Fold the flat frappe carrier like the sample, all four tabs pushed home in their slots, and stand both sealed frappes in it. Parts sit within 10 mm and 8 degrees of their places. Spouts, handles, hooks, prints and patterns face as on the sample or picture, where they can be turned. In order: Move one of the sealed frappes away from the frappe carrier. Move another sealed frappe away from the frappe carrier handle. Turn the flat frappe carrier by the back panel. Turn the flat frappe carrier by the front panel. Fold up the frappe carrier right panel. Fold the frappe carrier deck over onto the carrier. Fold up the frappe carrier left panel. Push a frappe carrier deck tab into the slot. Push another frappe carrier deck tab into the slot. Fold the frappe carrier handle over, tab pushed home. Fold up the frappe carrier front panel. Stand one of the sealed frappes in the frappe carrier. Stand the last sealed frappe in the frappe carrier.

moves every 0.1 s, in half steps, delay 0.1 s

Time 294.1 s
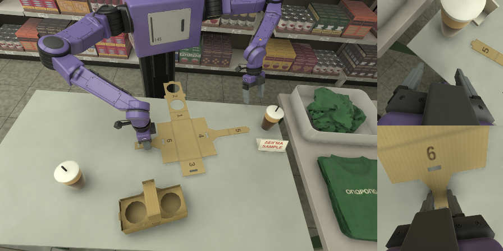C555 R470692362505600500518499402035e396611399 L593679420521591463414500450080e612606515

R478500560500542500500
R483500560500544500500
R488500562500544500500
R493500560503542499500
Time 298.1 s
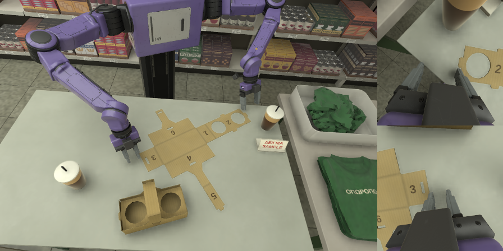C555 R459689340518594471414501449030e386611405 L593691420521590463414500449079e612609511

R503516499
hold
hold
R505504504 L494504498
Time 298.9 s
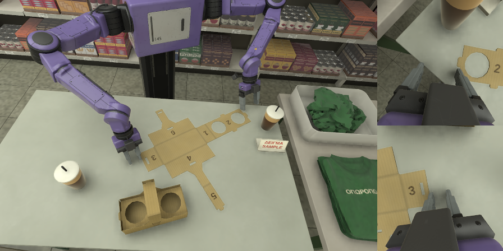C555 R460691341517594470414500449030e387611404 L592691419522590463414500449079e612608510

R506496502
R506486502
R507474503
R515460506
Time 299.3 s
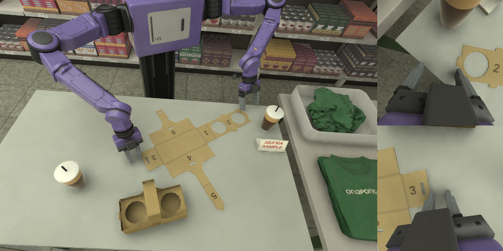C555 R461689341517594470414499449029e387611404 L592691419522590463414500450079e612608509

R521452511
R531450518
R542456525
R556470531e523488488
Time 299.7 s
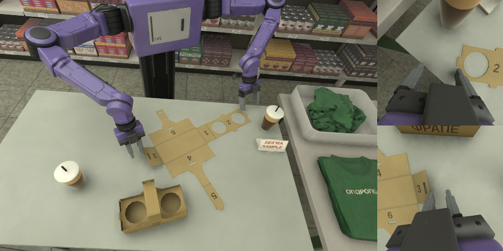C555 R464680343517594470414499449029e387608404 L592691419522590463414500450079e612608509

R566486538e531490483
R568500538e537496479
R565506537
R553514529
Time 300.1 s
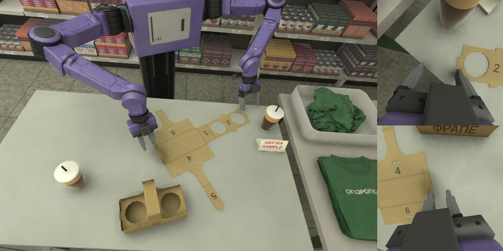C555 R476678350517594470414500449030e392606402 L591691419521591463414500450080e612608509

R535514520
R507504503
R482492490
R457488475
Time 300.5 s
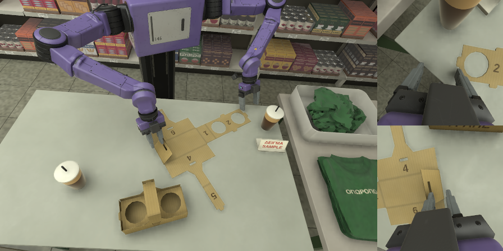C555 R481679353517594470414500449030e397605399 L591691419521591463414500450080e612608509

R440492463
R431504459
R432514461500498500500
R437518484498488499500e457524525
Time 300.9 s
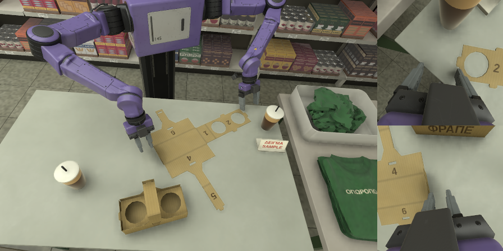C555 R470678347518594470414500449030e391606402 L591691419521591463414500450079e612608509

R447518507499476497500e443528536
R458514532497466497500
R472510544496462494500
R498510549496460494500
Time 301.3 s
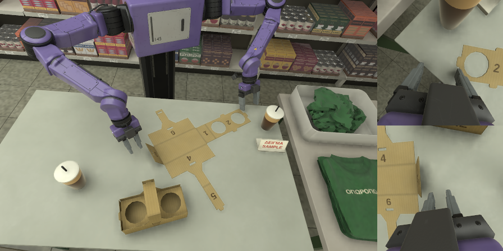C555 R461681349524593472423501436030e381610408 L591691419521591463414500450080e612608509

R521510551496458494500
R542510549497458497500
R551510548498458495500
R554510547496458494500
